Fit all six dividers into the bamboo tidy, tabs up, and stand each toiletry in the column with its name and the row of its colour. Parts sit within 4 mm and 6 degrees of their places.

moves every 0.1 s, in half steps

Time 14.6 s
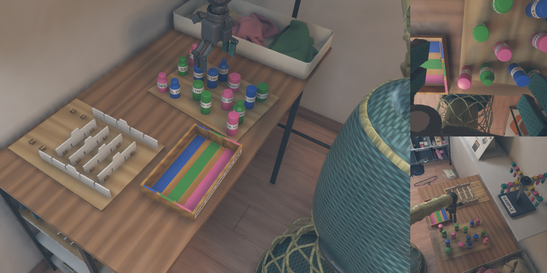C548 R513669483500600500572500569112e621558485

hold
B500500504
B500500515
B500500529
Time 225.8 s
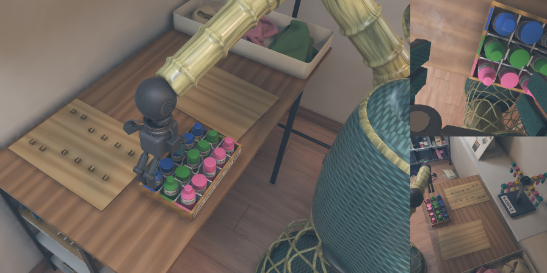C548 R479681386500600500551500586112e566580457

hold
hold
hold
hold
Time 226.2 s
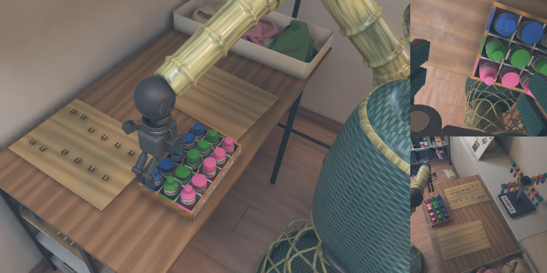C548 R479681386500600500551500586112e566580456

hold
hold
hold
hold
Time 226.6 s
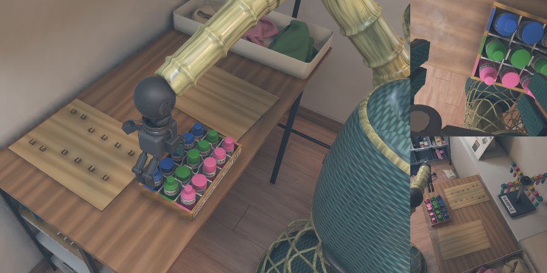C548 R479681386500600500551500586112e566580456

hold
hold
hold
hold
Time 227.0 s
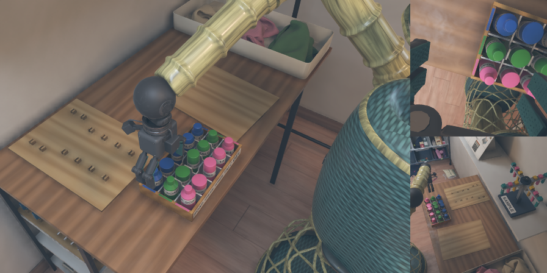C548 R479681386500600500551500586112e566580456

done
